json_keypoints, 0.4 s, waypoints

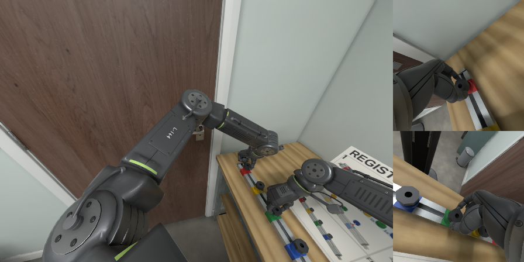R 472 23 58, 14 -14 -98, -69 70 -19, 15, tips 12 20 104, 16 60 105, 5 37 59, -8 34 53, -18 33 48. L 581 192 59, -8 -18 -98, -42 -89 19, 15, tips 13 -20 104, 13 -58 105, 6 -37 59, -8 -34 53, -18 -33 48. Base. Camera 117 64 549, 57 59 -57, 71 -70 0
{"right": {"points": [455.9, 39.5, 175.7, 484.3, 10.7, 61.4, 460.0, 35.2, 54.5], "thumb": [11.9, 20.5, 103.8], "index": [15.9, 60.0, 105.2], "middle": [5.2, 36.7, 59.3], "ring": [-8.3, 33.7, 53.2], "little": [-17.9, 32.8, 48.2]}, "left": {"points": [591.2, 212.7, 176.4, 574.2, 176.1, 62.1, 588.8, 207.2, 55.3], "thumb": [13.0, -19.7, 104.4], "index": [13.3, -58.0, 105.3], "middle": [5.7, -36.7, 59.3], "ring": [-8.3, -34.2, 53.2], "little": [-17.7, -33.1, 47.9]}, "base": [0.0, 0.0, 0.000]}

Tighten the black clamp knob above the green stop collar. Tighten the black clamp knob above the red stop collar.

{"right": {"points": [474.7, 45.1, 175.7, 471.4, 12.2, 60.0, 473.4, 31.9, 56.1], "thumb": [16.9, 51.5, 91.8], "index": [18.0, 28.0, 91.1], "middle": [5.2, 36.7, 55.3], "ring": [-8.3, 33.7, 50.0], "little": [-17.6, 33.1, 45.5]}, "left": {"points": [603.0, 196.7, 175.8, 571.2, 187.7, 59.9, 590.7, 192.6, 56.0], "thumb": [16.1, -50.1, 92.3], "index": [18.0, -28.1, 92.2], "middle": [5.7, -36.7, 55.7], "ring": [-8.3, -34.2, 50.7], "little": [-17.3, -33.1, 44.7]}, "base": [0.0, -0.2, 0.000]}
